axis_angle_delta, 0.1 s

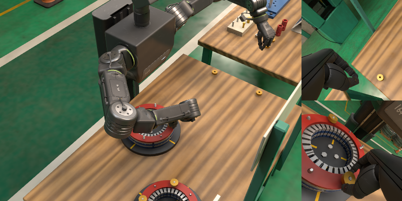R 311 -141 78, 0 -1 -100, -92 38 0, 12, tips 13 22 104, 13 56 105, 6 37 57, -8 34 51, -18 34 47. L 453 359 238, 0 0 -100, -95 30 -1, 0, tips 12 -35 104, 15 -44 106, 5 -37 57, -8 -34 51, -18 -34 46. Base. Camera 801 -908 1172, -42 54 -72, 79 61 -1

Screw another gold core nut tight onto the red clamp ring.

right position: 0.0 0.0 -0.1; rotation: -0.01 0.00 -1.00 11.3; gripper: 0.0; thumb: 0.3 3.0 -1.2; index: 0.5 -3.2 -1.5; middle: 0.0 0.0 -0.2; ring: 0.0 0.0 -0.1; little: 0.0 0.0 -0.1
left position: 0.0 0.0 0.0; rotation: 0.82 -0.57 0.01 0.1; thumb: 0.0 -0.3 -0.1; index: 0.0 0.3 -0.1; middle: 0.0 0.0 0.1; ring: 0.0 0.0 0.0; little: 0.0 0.0 0.0
